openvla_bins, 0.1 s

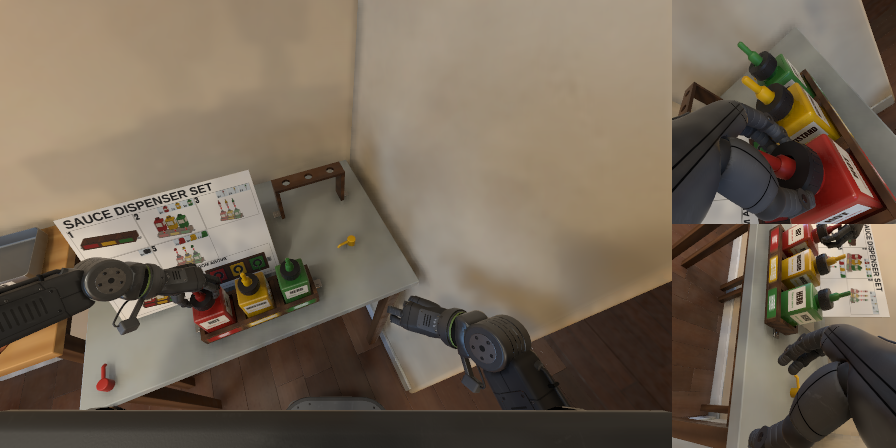R 161 199 615, 11 19 98, -96 -22 15, 62, tips 12 2 104, 20 77 105, 5 76 105, -8 34 55, -18 33 50. L -297 163 641, -2 58 81, -87 38 -30, 40, tips 14 -13 105, 20 -66 105, 4 -65 105, -8 -33 51, -18 -33 46. Base. Head 0 55. Camera 769, 0 -57 -82

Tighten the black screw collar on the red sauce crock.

128 128 128 128 128 128 197 128 128 128 128 128 128 128 128 128 128 128 128 128 128 128 128 128 128 128 152 161 80 128 130 128 128 127 128 128 127 128 128 128 127 128 128 128 128 128 128 128 128
